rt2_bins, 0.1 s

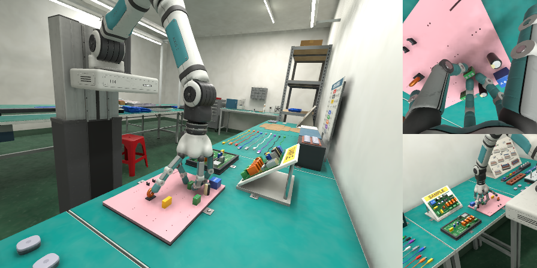R 603 -103 20, 0 0 -100, 100 0 0, 24, tips 0 -20 146, 113 -37 129, 12 16 147, -12 16 147, -113 -36 129. Base. Camera 850 -522 275, -47 86 -22, 86 50 9

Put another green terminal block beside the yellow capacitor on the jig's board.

0 128 128 128 128 128 128 217 128 128 128 128 128 128 127 127 128 129 127 128 128 128 128 128 128 128
